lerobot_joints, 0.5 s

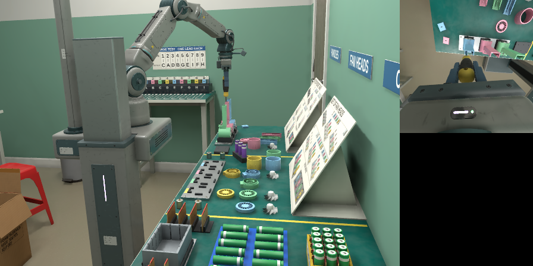R joints 27 41 -4 75 2 63 49, 591 -297 1054, 0 -1 -100, -98 -17 0, 31. Torso joints 584. Base. Camera -1285 -549 1285, 95 20 -24, 20 -98 -4
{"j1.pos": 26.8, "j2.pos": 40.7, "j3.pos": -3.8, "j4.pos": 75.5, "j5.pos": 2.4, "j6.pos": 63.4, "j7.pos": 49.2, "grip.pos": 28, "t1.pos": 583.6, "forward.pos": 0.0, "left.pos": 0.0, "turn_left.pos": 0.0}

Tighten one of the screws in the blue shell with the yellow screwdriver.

{"j1.pos": 16.9, "j2.pos": 42.3, "j3.pos": -20.2, "j4.pos": 75.8, "j5.pos": 14.1, "j6.pos": 64.8, "j7.pos": 110.2, "grip.pos": 0, "t1.pos": 583.5, "forward.pos": 0.0, "left.pos": 0.0, "turn_left.pos": 0.0}
